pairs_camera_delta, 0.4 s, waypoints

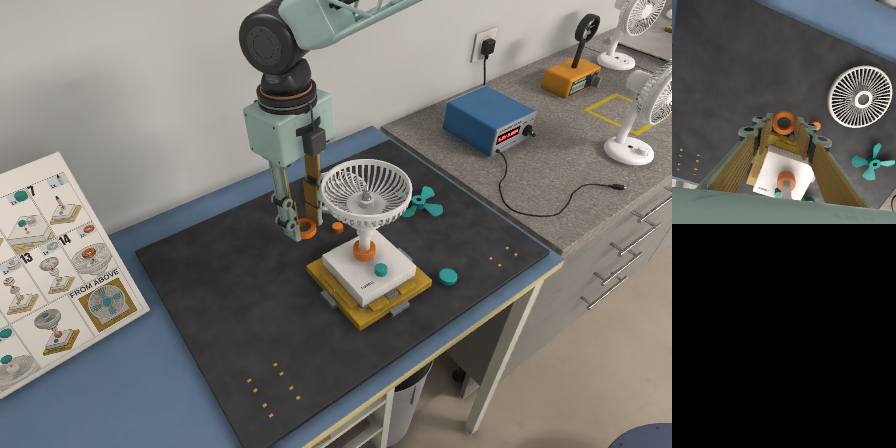R -61 -8 878, 5 74 67, 67 -52 53, 44. Camera 689, -2 -72 -69

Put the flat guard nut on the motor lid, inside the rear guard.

position x=-25 y=-19 z=-163 rotation rx=-0.1 ry=-1.9 rz=-2.6 grip=-4
